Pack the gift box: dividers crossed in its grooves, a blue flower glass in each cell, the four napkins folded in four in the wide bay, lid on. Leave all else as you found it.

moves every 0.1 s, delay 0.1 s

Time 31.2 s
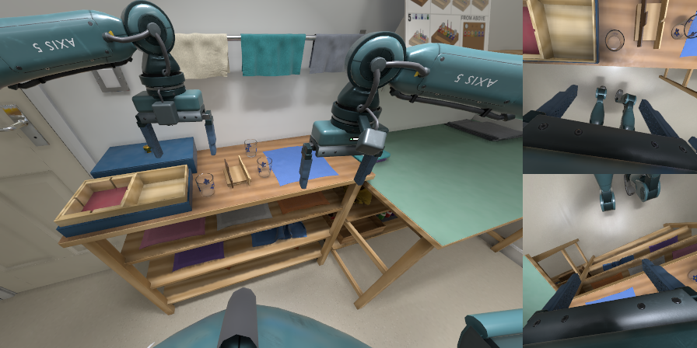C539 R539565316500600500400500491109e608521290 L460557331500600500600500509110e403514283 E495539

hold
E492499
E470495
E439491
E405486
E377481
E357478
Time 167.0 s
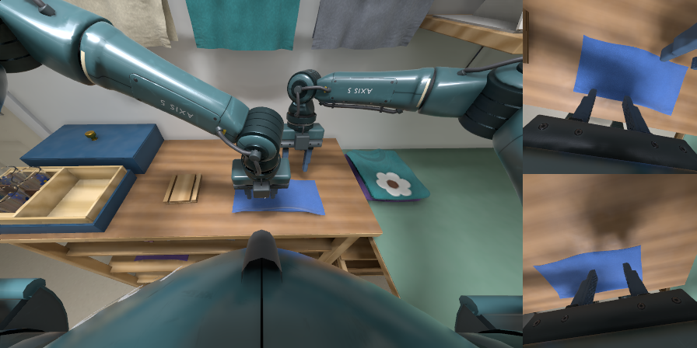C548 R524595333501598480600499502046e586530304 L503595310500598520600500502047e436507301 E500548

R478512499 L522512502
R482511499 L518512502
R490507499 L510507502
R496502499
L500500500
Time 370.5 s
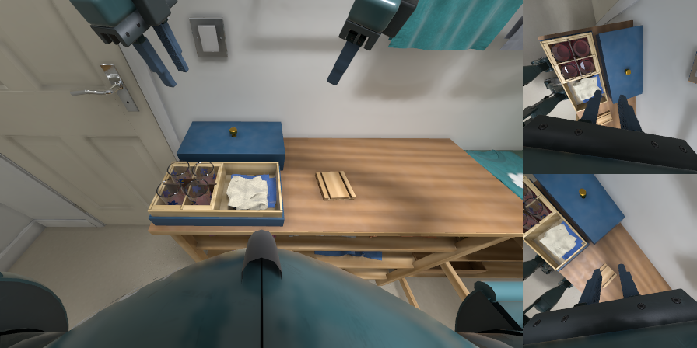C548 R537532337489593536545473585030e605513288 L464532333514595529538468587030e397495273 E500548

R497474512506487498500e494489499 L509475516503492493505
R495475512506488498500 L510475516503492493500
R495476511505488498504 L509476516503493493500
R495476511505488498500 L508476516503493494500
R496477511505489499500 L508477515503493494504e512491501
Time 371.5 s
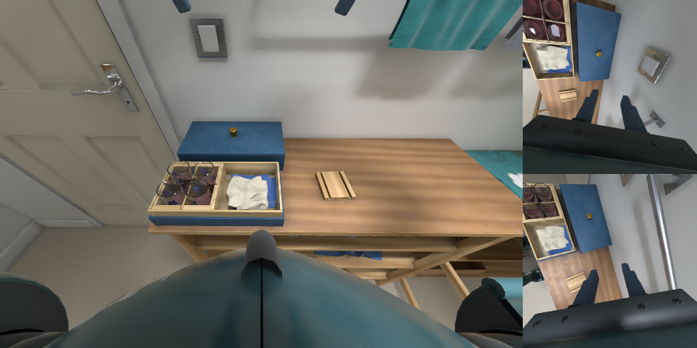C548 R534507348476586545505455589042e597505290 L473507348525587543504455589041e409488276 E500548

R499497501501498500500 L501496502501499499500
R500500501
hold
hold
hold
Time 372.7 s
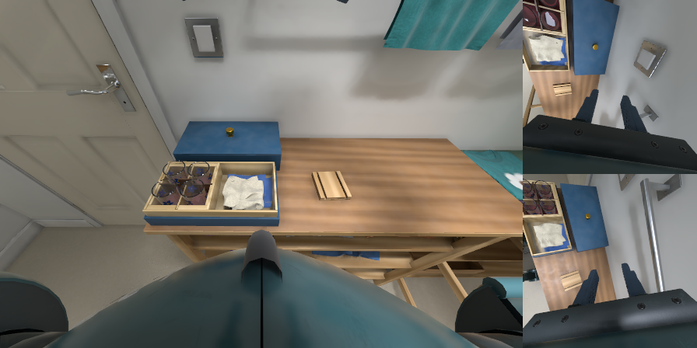C548 R533505350474585546500453588042e595504290 L473505350526585545501453588041e410488277 E500548

B500479500
B500476500
B500474500
B501471500
B501469500
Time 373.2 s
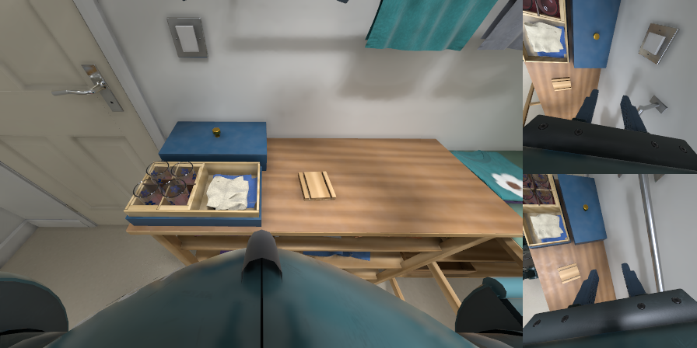C548 R533504350474585546500453588042e596504290 L473505350526585545501453588041e410488277 E500548

B501467500
B501465500
B501463500
B500462500
B500461500
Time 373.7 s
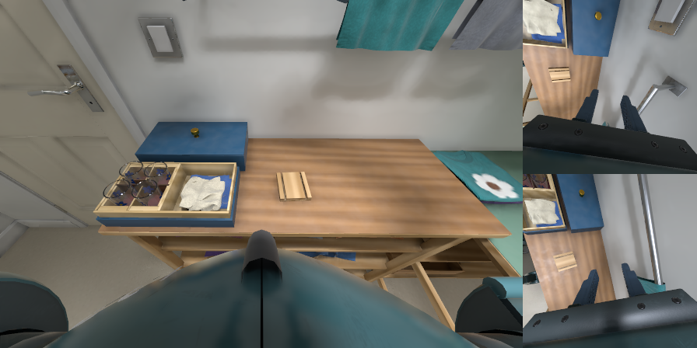C548 R533505350474585546500453588042e596504290 L473505350526585545501453588041e410488277 E500548

B501461500
B501461500
B501460500
B501460500
B501461500
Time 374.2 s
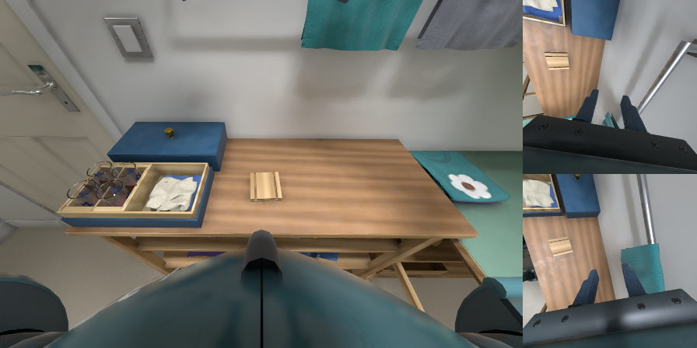C548 R533505350474585546500453588042e596504290 L473505350526585545501453588041e410488277 E500548

B500461500
B500462500
B501463500
B501465500
B501466500
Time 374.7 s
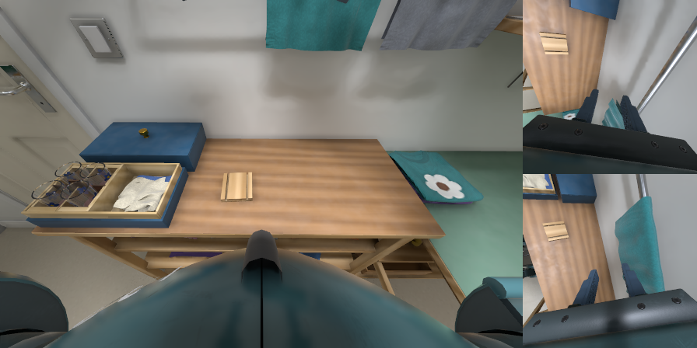C548 R533504350474585546500453588042e595504290 L473504350526585545501453588041e410488277 E500548

B501468499
B501470500
B500472500
B500475500
B500477500
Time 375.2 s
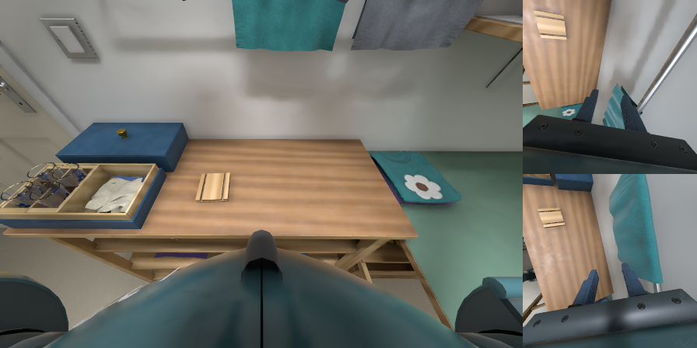C548 R533505350474585546500453588042e595504290 L473505350526585545501453588041e410488277 E500548

B501481500
B501483500
B500486500
L500500500 B500489500
B500493500
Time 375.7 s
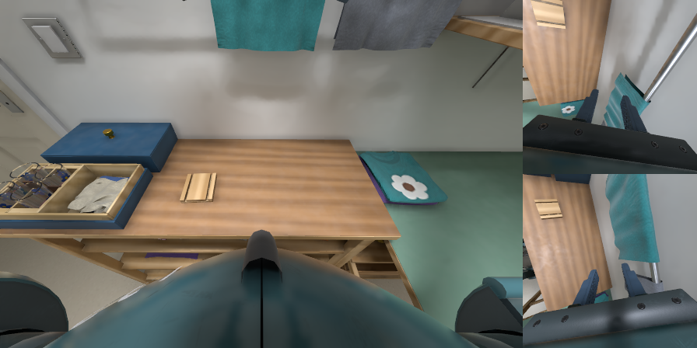C548 R533505350474585546500453588042e595504290 L473505350526585545501453588041e410488277 E500548

B500496500
hold
hold
hold
hold
hold
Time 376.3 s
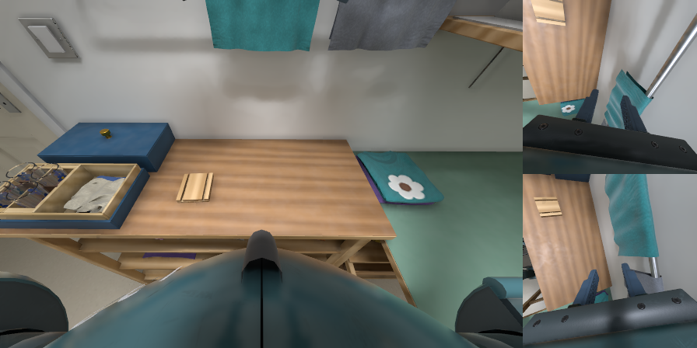C548 R533505350474585546500453588042e596504290 L474505350526585545501453588041e410488277 E500548

E500494
E500473
E500443
E500417
E500409
E500424
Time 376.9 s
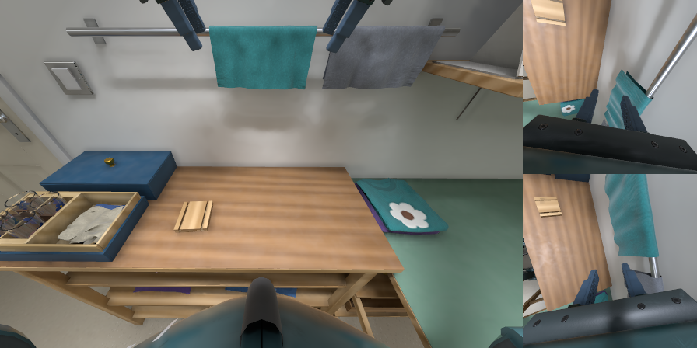C537 R533509348474585546500453588042e595509289 L473509349526585545501453588041e410492275 E500537

hold
hold
hold
hold
hold
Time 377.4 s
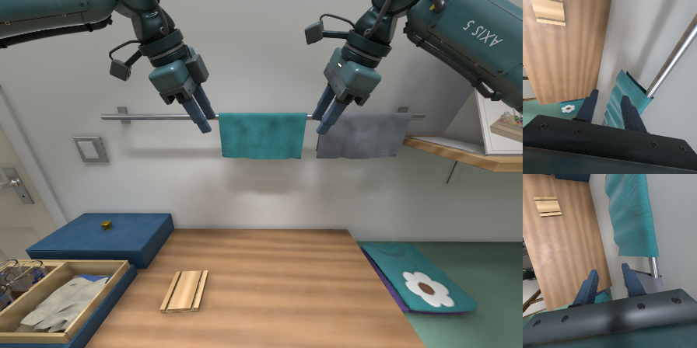C522 R533516348474585546500453588042e595515288 L473516348526585545500453588041e410499275 E500522

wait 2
R498496505 L502496504
R495492510 L504491509
R493489513 L506489512
R493487514 L506487513
R492486516 L506486514
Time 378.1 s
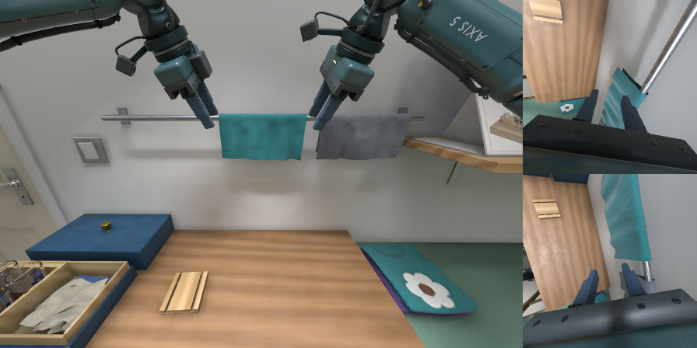C522 R532513351474585545500453588042e591514289 L475513351526585545500453588041e414498277 E500522

R492486517 L506486515
R493489518 L506490517
R494492519 L505493518
R496497519 L503497518
R498501519 L501501518
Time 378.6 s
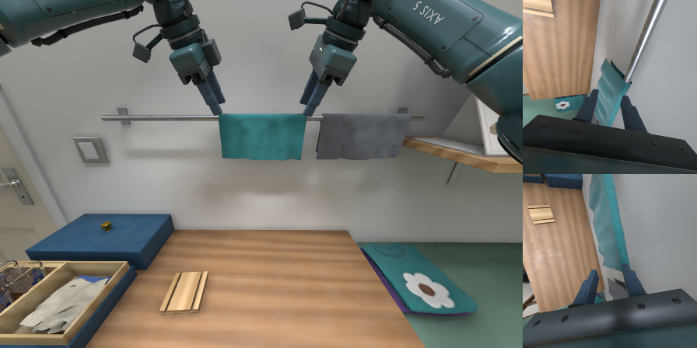C522 R528507360474585545500453588042e578509292 L478507360526585545501454589041e426498282 E500522

R500504518 L500504517
R500504516 L500505514
R500503509 L500503508
hold
hold
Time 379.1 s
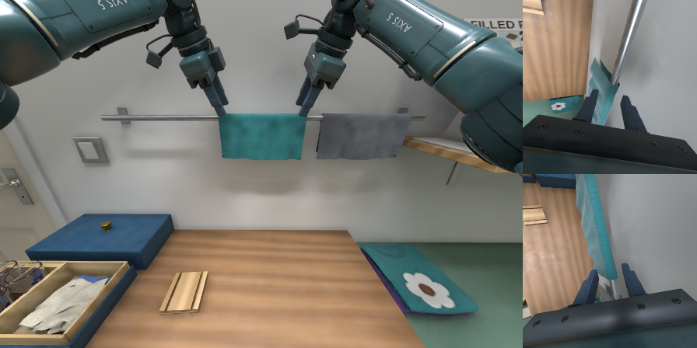C522 R527508369474585545500453588042e571509293 L478508367526585545500453588041e432500286 E500522

hold
hold
R500502501 L500502502
R500505502500500500497 L500505503
R500508504 L501507505
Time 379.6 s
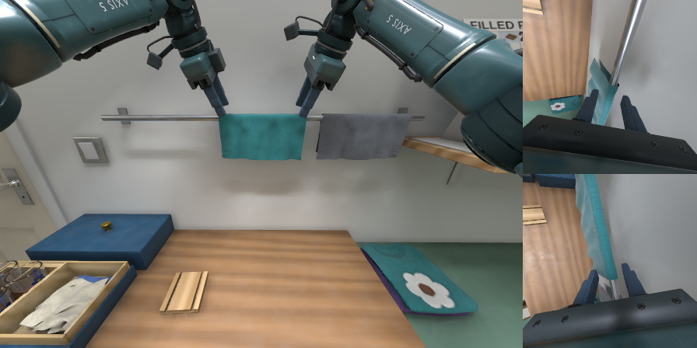C522 R527509369474585546500453588042e571509294 L478509368526585545500453588041e432500286 E500522

R500509504499500500496 L500508505500500500497
R500509504 L500508505
R499509504 L500508505
R500508504 L500507505
R500506503 L500506504
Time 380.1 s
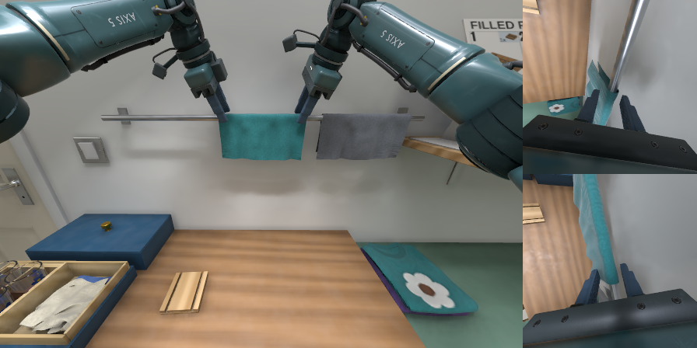C522 R527513371474586545500453589037e572511295 L478513370526585545501453588038e432502288 E500522

R500504501 L500503502
hold
L500500500
hold
R500499500500501500497 L499500500501500500497
hold
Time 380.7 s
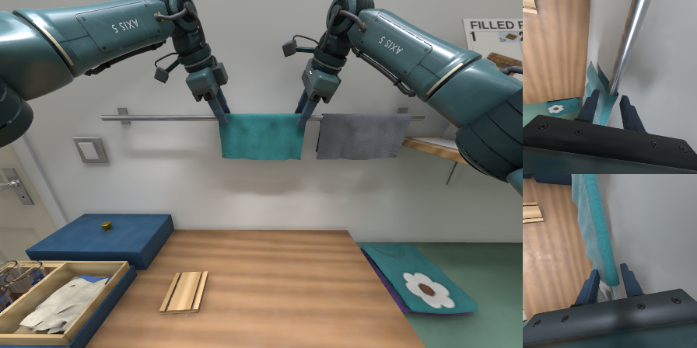C522 R527515371474586545500453589037e573512295 L478514371526585545500453588038e431503288 E500522

R500500500500500500497
L501500500500500500497
R500500500500500500497
L500500500500500500497
R500500500500500500497
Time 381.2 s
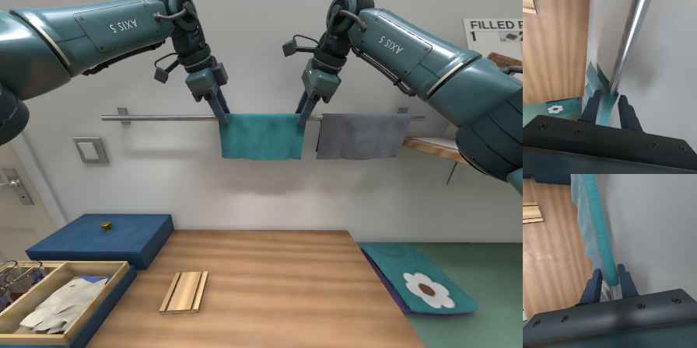C522 R527515371474586545501453589028e573512295 L478514371526585546501452588032e431502288 E500522

L500500500500500500497
R500500500500500500497
R500500500 L500500500500500500497
R500500500500500500497
L500500500500500500497
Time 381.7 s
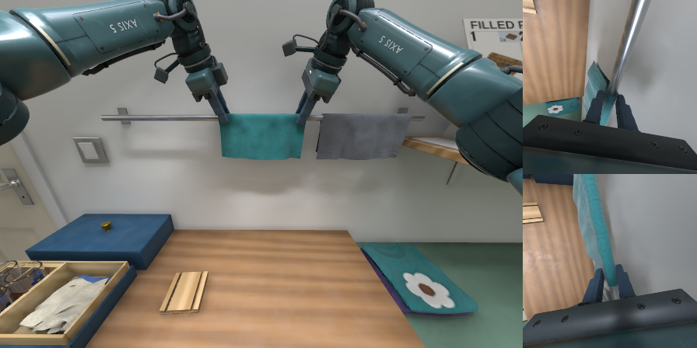C522 R527514371475585545501453588022e573512295 L478514371526585546501452588023e431502288 E500522

R500500499500500500497
L500500500500500500497
hold
L500500500
hold
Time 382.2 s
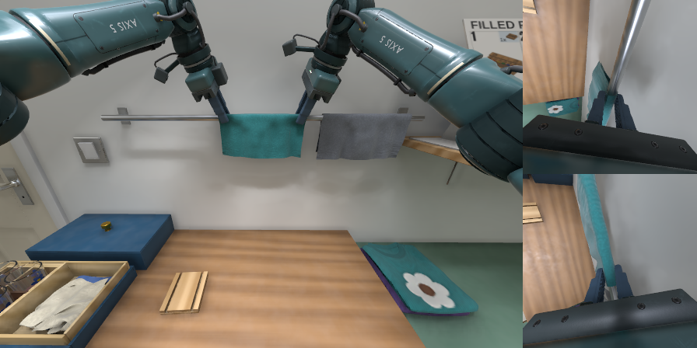C522 R527514372475585546501453588018e573512295 L478514371526585546501453588019e431502288 E500522

R500501499
hold
hold
R500500499499500500497 L500499500500500500497
L500499499
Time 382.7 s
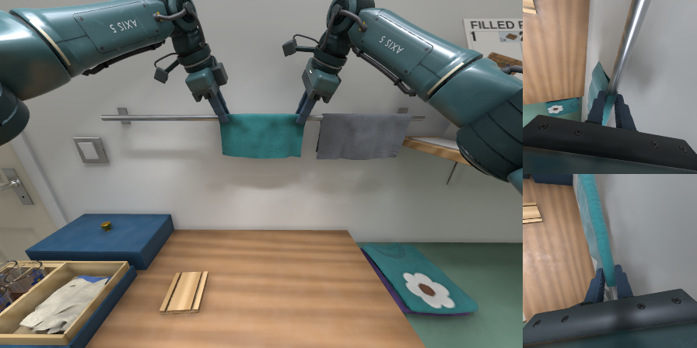C522 R527514372474585546501453588018e573512295 L478514371526585546501453588019e431502288 E500522

R500499498 L500498499
R500499498500500500500
R500498498500500500497 L500497499
L500497498
R500498497 L500497498500500500497
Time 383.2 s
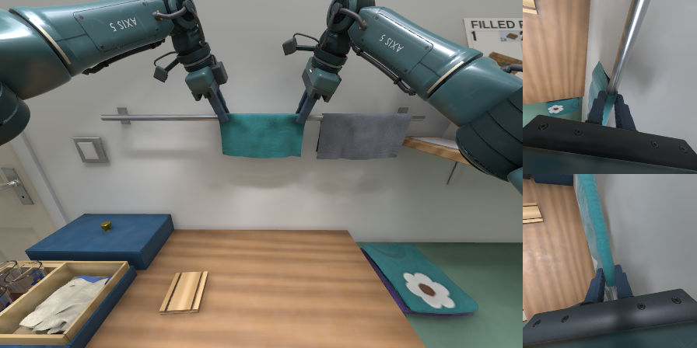C522 R527514371475585545501453588018e573512295 L478514371526585545501453588018e431502288 E500522

R500497497 L500497498
hold
R499497497 L500497498
R499497497500500500497 L500497499
L500497498
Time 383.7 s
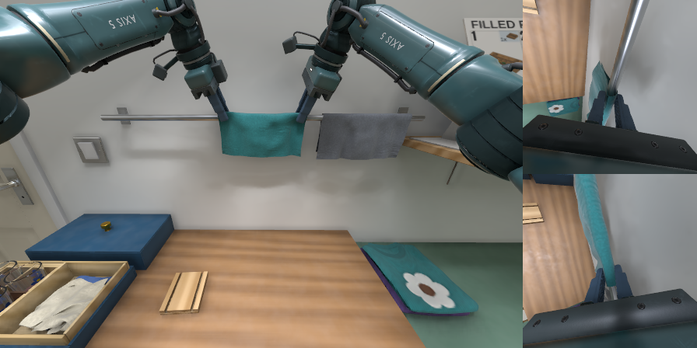C522 R527513371475585545501453588018e573512295 L478513370526585545501453588018e431502288 E500522

R500497497 L500497499500500500497
L500499499500500500497
R500497497 L500500500500500500497
L500500500500500500497
R499498497 L500500500500499500497
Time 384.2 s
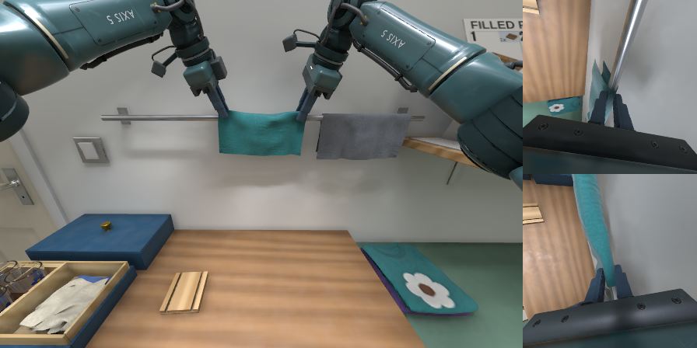C522 R527512371475585546501453588018e573511295 L478511370526585545501453588013e432502287 E500522

R499498497 L500500500500500501497
L500500500
R500498498499500500497 L500500500500500500497
R500499498499500500497
R500500499499500500497 L500501500500500500497
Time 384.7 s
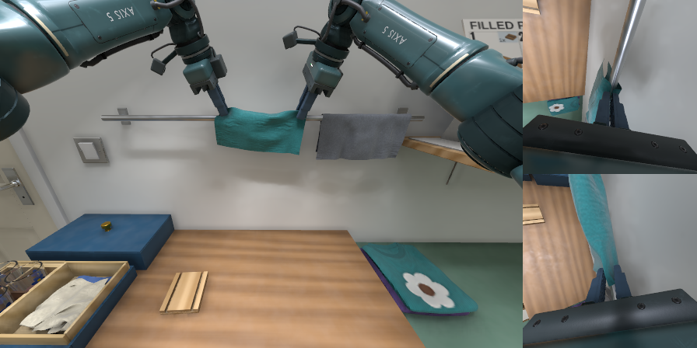C522 R527511370475585546501453588014e572511295 L478510369526585545500453588003e432501288 E500522

R500500499500500500497 L500500500
R500500499500500500497
R500501500499500500497 L500500500500500500507
L500500500
R500501501500500500497
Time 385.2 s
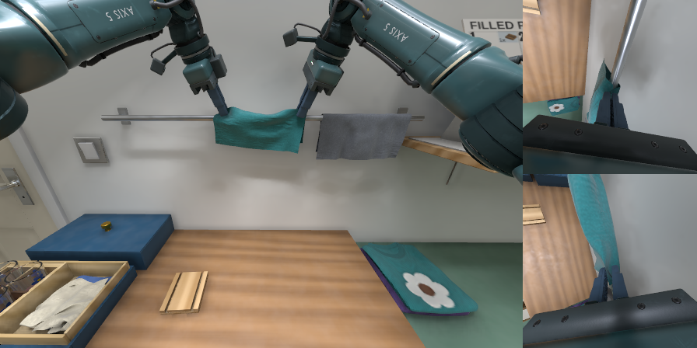C522 R527511370474585545501453588009e572510294 L478510369526585545500453588002e432501287 E500522

hold
R501502502500500500497 L500500501
hold
hold
hold
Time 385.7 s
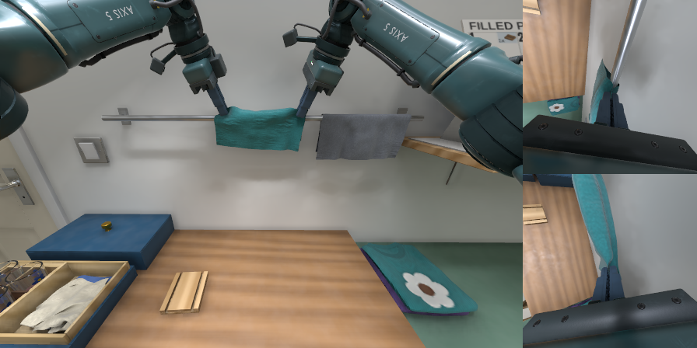C522 R527511369474586545500454589002e572510294 L478510369526585546500453588002e432501288 E500522

hold
R501501504501501500507
L500502502
hold
L500501502
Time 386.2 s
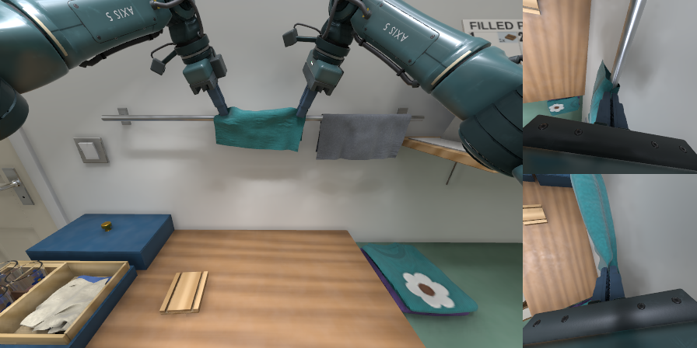C522 R527511369474586545501454589003e572510294 L478511369526585546500453588002e432501287 E500522

hold
hold
hold
hold
R501501504501500500490 L500501501500500500490
hold
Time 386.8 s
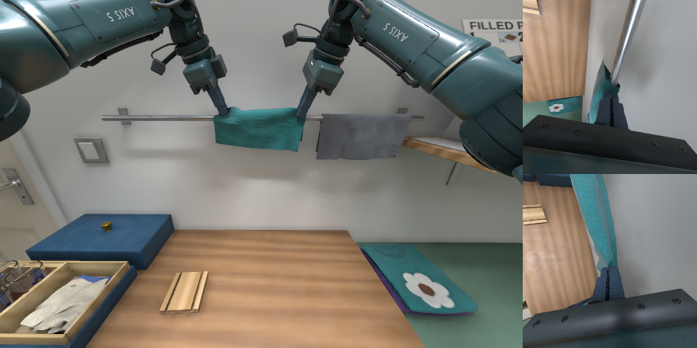C522 R527511369475586545501454589003e572510294 L478510370526585546500453588002e432501288 E500522

hold
hold
hold
hold
R501495502 L500496499
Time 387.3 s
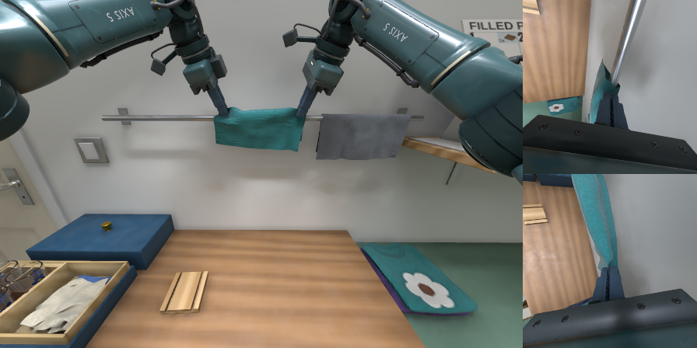C522 R527511369474586544500454589002e572510294 L478510370526585546500453588002e432501288 E500522

R501490499 L500491496
R501487497 L500488493
R501487495 L499487493
R501485492 L499486492
R501485491501500500500 L500486491
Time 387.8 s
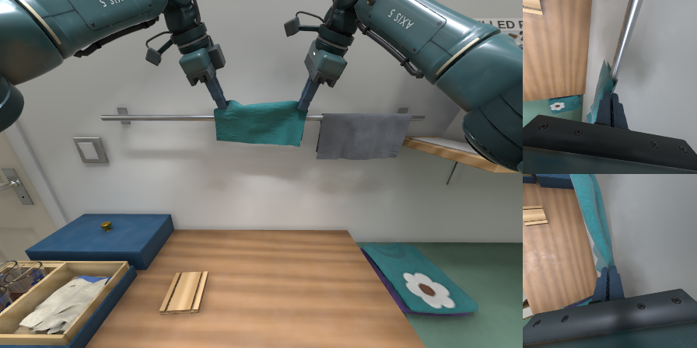C522 R527506367474585545501453588002e571508293 L478506367526585546500453588002e433499286 E500522

R501486490 L500485489
R501486489 L500486487
R500486486 L500487486499500500500
R499487485 L500487485
R500488484 L500488484
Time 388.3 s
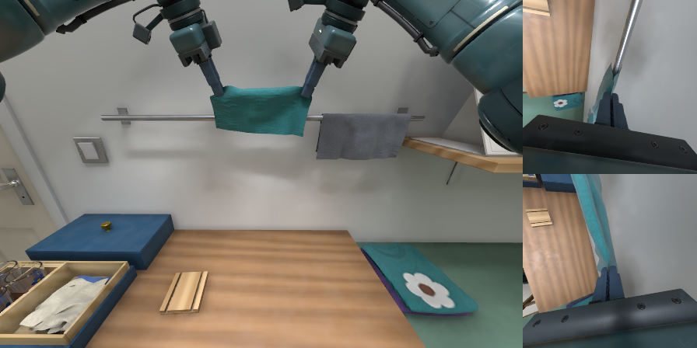C522 R528498361474585546501452588002e571504290 L478498361526585545500453588002e434496283 E500522

R500489483 L500489482
R500491481498500500500 L499491481499500500500
R500494479497500500500 L500495480497500500500e492493489
R500500478495500500500 L500500478495500500500
R500504478494500500500 L500504478494500500500
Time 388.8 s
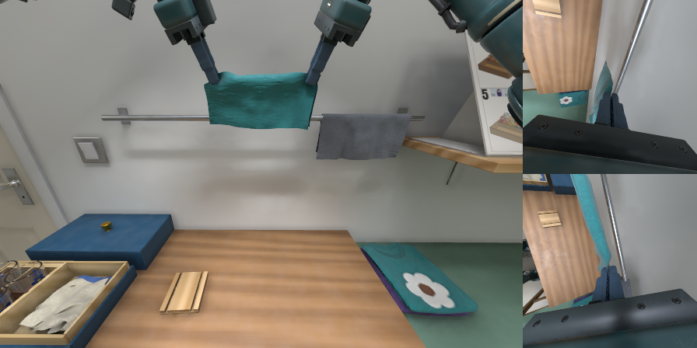C522 R528493352474586545501454589002e574501287 L478493351526586543500455589002e431493278 E500522

R500508480494500500500e512501497 L500508480494501500500
R500512483494500500500e514500495 L500513483494500500500
R500517487494500500500e515502496 L500518487494500500500
R500521491494500500500e515504498 L500521492494500500500
R500525494494500500500e515508500 L500524495495500500500
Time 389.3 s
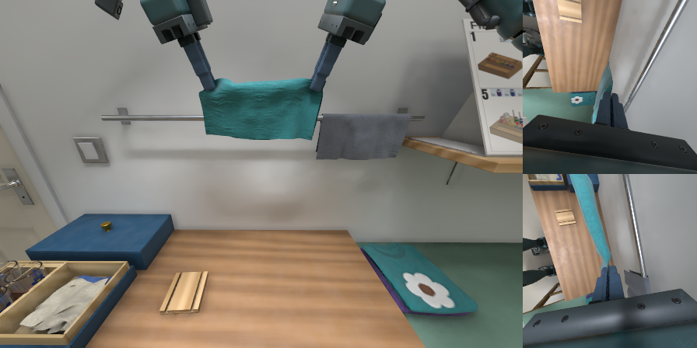C522 R528498342475590536501463593002e580501285 L478499341526590534500464593002e424493275 E500522

R500525496495500500500 L500525496495500500500
R500524495495500500500 L500524495495500500500
R500524496495500500500 L500524496495500500500
R500525497495500501500 L500525497495500500500
R500525498496500501500 L500525498495500500500
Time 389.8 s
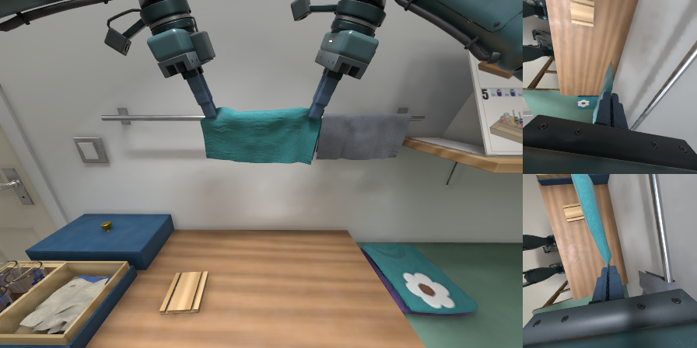C522 R528511339475593527501472596002e587507287 L478512339526593526500473596002e417496277 E500522

R500524499496500500500 L500524499496500500500
R500524499496500500500 L500524500496500500500
R500524500495500500500 L500523500496500500500e495506503
R501523500495500500500 L500524500496500500500e495506503
R500523500496500500500 L500523500496500500500e495507504
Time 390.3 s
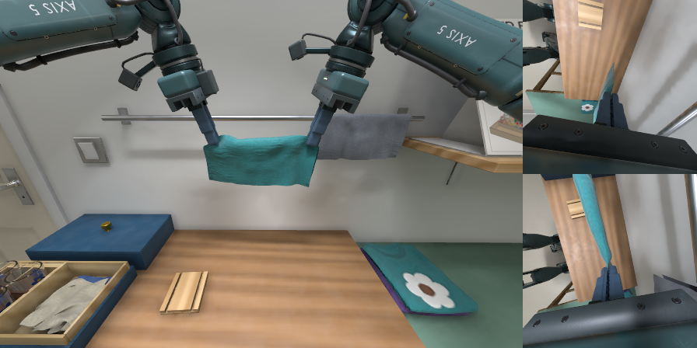C522 R528525339474595520501480598002e592513289 L478525338526595518500481598002e413501279 E500522

R499523499496500500500 L500523500496500500500e496508505
R500522500496500500500 L500522500496500500500e496508505
R501521500496500500500 L500521500496500500500e497508505
R500521500496500500500 L500521500496500500500e497507505
R500520500496500500500 L500521500496500500500
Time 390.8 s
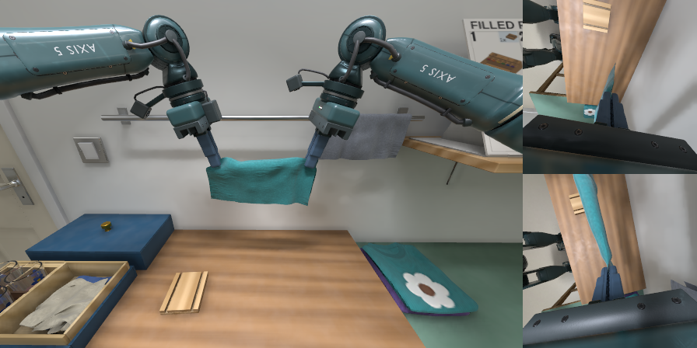C522 R528537339474596513501487599002e594519291 L478537338526596512500488599002e411505282 E500522

R500519500496500500500 L500519500496500500500
R500519500497500500500 L500519500496500500500
R500519500497500500500 L500518500497500500500
R500517500497500500500 L499517500497500500500
R500516500497500500500 L500516500497500500500
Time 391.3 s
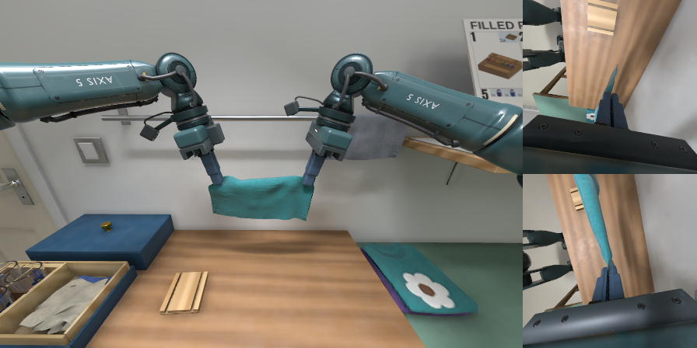C522 R527547339474596506501494600002e596524292 L478548338526597505500495600002e410509284 E500522

R500515500497500500500 L500516500497500500500
R500515500497500500500 L500514500498500500500
R500513500498500500500 L500512500498500500500
R500507500499500500500 L500508500
hold
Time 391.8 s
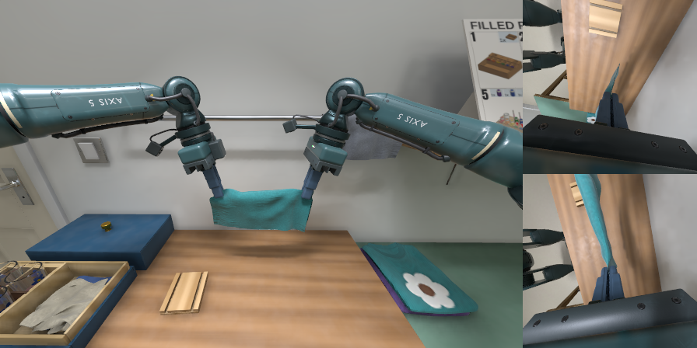C522 R527556339474597502501499600002e597528294 L478555338526597500500500600002e409512286 E500522

R500500499
hold
R500500500
hold
hold
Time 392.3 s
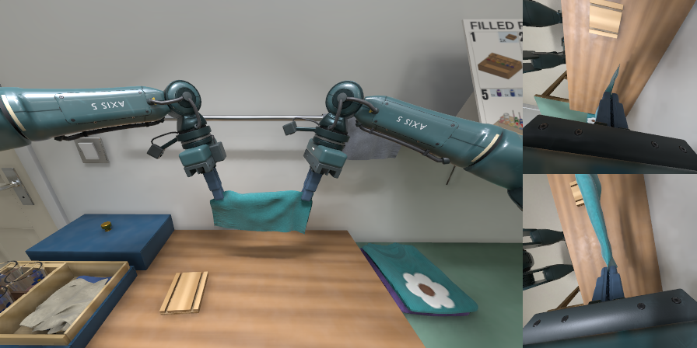C522 R528556338474597501501499600002e597528294 L478556338526597500500500600002e409513287 E500522

hold
hold
hold
L500499499
hold
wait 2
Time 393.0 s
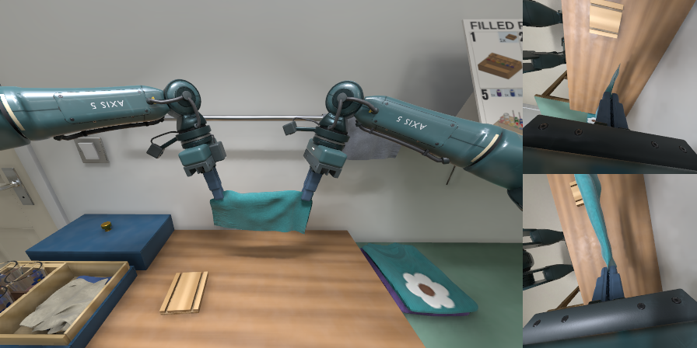C522 R527556339474597501501499600002e597528294 L478556338526597500500500600002e409513287 E500522

E500502
E500519
E500547
E500576
E500591
E500583
E500556
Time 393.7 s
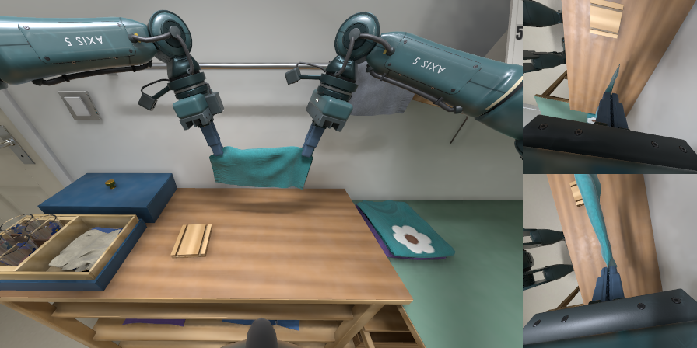C537 R528550339474597501501499600002e597522294 L478549338526597500500500600002e409506287 E500537

hold
hold
hold
hold
hold
